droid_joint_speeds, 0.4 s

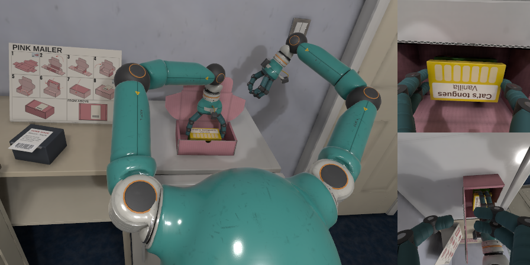R joints 142 80 -87 77 -45 87 40, 572 -215 205, 6 53 -84, -99 12 0, 28, tips 0 -23 129, 12 22 131, -12 22 131. L joints 148 36 -99 81 -59 81 153, 515 -40 65, 0 0 -100, 12 99 0, 114, tips 0 69 146, 12 -62 147, -12 -62 147. Torso joints 322. Base. Camera -294 237 627, 80 -25 -55, -22 -97 11

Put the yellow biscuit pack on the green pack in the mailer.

[0.00, 0.00, 0.00, 0.00, 0.00, 0.00, 0.00, 0.77, 0.000, 0.000, 0.000, 0.000, 0.000, 0.000, 0.000, 0.000, 0.000, -0.05, -0.01, -0.02, 0.04, -0.04, -0.07, 0.03, 0.21, 0.000, 0.000, 0.000, 0.000, 0.000, 0.000, 0.000, 0.000, 0.000, 0.000, 0.000, 0.000, 0.000]
